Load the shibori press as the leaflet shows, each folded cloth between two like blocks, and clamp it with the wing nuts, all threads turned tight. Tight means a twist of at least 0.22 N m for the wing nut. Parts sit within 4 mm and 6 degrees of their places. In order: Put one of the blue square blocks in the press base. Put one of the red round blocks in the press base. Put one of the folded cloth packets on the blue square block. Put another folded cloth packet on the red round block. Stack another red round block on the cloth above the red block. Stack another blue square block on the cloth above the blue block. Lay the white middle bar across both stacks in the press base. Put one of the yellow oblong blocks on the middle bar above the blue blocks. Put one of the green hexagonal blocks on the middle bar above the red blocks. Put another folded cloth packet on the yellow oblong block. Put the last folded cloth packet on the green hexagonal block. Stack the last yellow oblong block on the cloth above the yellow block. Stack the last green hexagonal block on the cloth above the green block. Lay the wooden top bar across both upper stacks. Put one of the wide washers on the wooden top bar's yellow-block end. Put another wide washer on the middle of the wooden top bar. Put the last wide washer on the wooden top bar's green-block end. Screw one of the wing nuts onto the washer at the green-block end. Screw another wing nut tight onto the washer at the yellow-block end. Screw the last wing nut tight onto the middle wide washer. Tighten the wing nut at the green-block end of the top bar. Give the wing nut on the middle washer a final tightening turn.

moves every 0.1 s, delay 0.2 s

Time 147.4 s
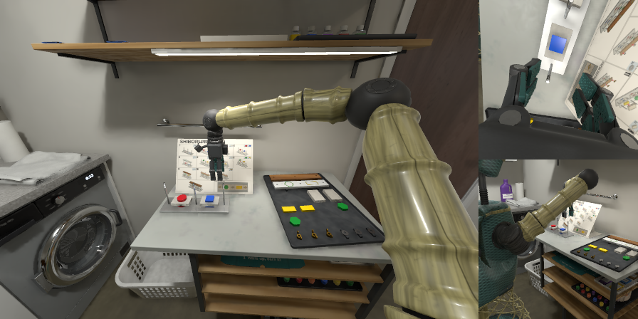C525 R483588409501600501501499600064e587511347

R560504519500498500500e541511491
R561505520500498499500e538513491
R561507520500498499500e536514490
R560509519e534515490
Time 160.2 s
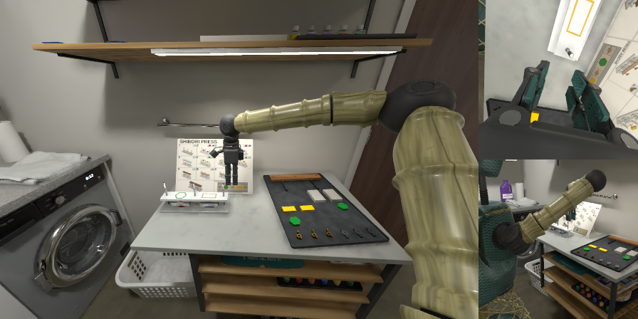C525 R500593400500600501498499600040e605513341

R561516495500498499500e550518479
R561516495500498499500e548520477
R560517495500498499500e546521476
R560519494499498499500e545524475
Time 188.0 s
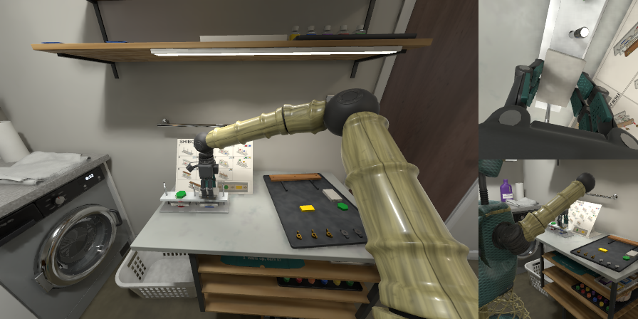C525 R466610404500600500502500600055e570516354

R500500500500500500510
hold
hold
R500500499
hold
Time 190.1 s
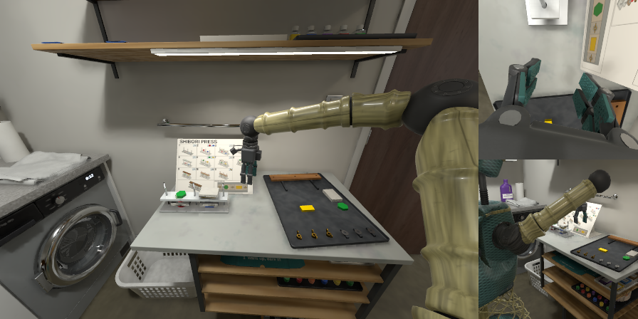C525 R520596410500600500539500592065e611512336

R565509507500524499500e536508479
R565509508500523499500e534509479
R565508508500523499500e532510480
R566508508500523499500e531511480
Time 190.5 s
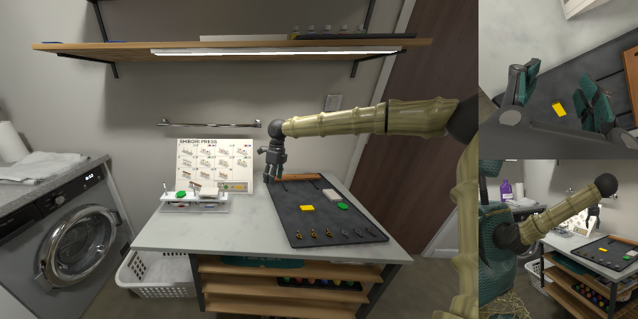C525 R548600413500600500569500573066e628516327

R565509507500523499500e529511480
R564509507500523499500e526512481
R565508508499523499500e524513482
R565508508500522499500e522513483
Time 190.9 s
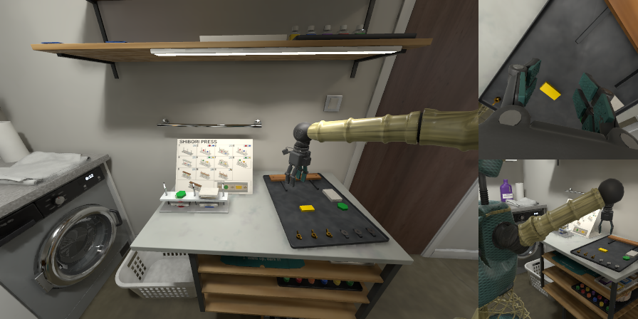C525 R576604416500600500589500545065e641521318

R565509508500520499500e521514484
R564508507500516499500e519514486
R561511507500511499500e517516489
R556514507500508499500e515517492
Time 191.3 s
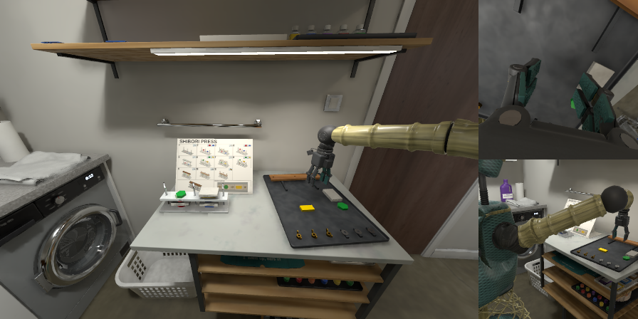C525 R605608419500600499599500517066e651528311

R541517506
R523516504501501499500
R508510501
hold
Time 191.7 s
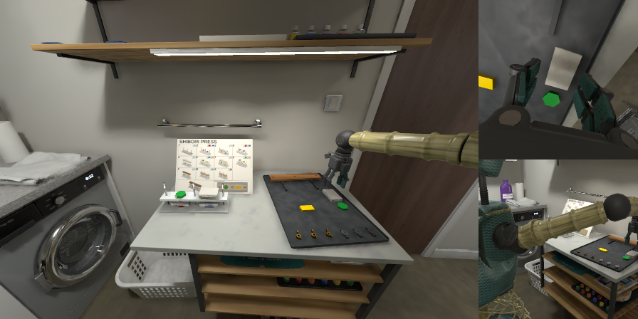C525 R623616422500600499600500509066e655534309

R498497500500500499500
R498498500
hold
hold
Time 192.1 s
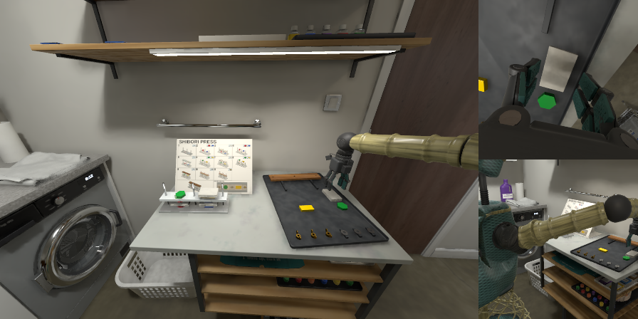C525 R623616422501600499600499509066e655534309

hold
hold
hold
hold
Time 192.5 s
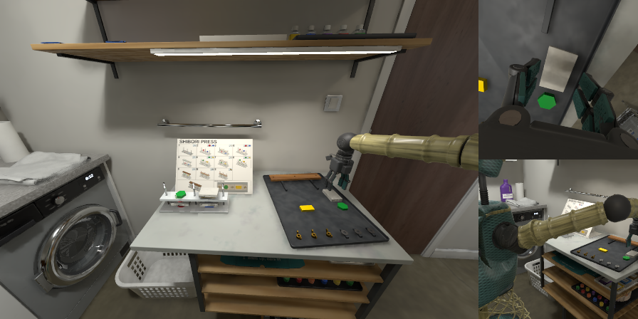C525 R624616422501600499600499509066e656534309

hold
hold
R499499500
hold
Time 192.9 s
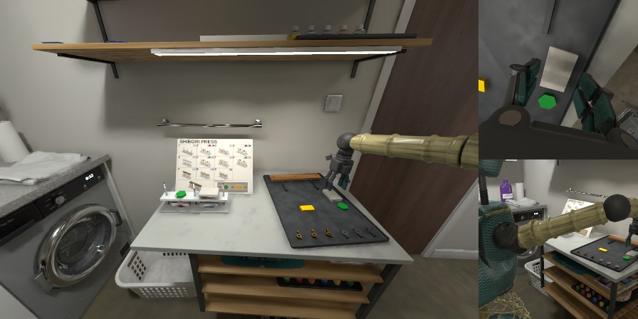C525 R624616422501600499600499509065e656534309

hold
hold
hold
R499509500501501500500
R498518500
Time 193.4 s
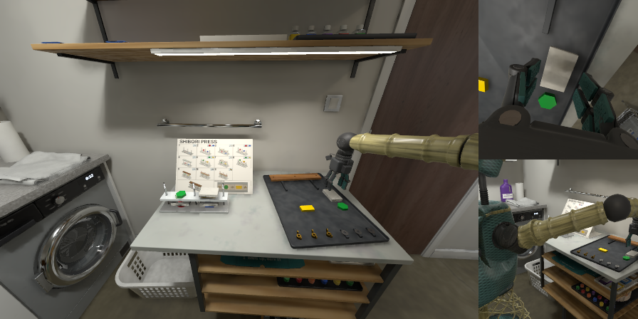C525 R623616422501600499600499509065e656534309

R499523500
R499520500e502509503
R499516499
R499511499
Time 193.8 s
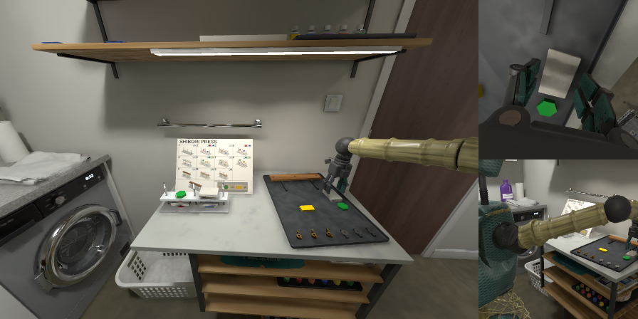C525 R623624422501600500600499508066e656537310

R499505500
hold
hold
hold
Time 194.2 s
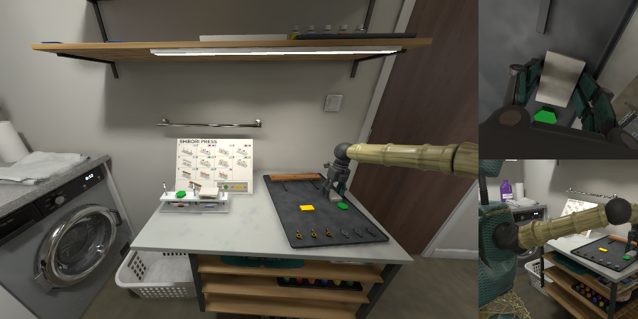C525 R623628422501600500600499508066e656538311

R499500499501500500485
hold
hold
R500499500
hold
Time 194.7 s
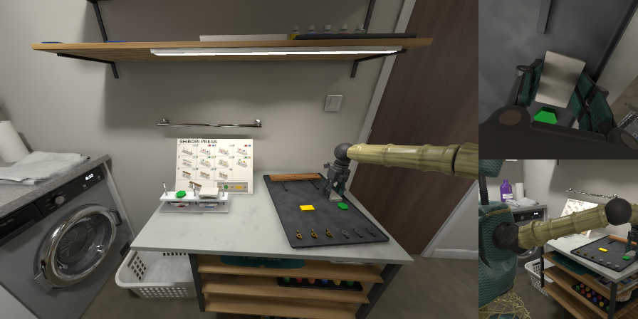C525 R623628422501600501600499508055e657538311

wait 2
R498486500
R495473499
R481464498
R465464496499499500500e490483503
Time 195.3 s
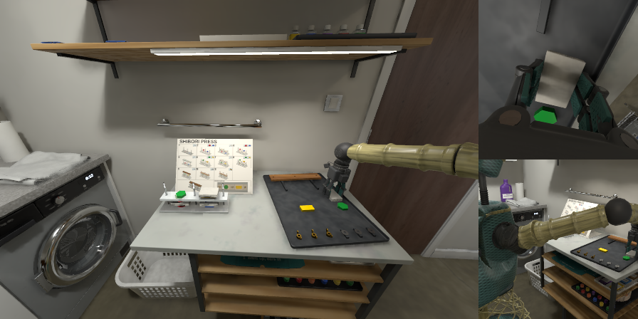C525 R623624422501600501600499508055e656536309

R449470496499497500500e486482507
R440479494499494500500e482481511
R436484494500491500500e479481514
R436486494500489500500e477482515
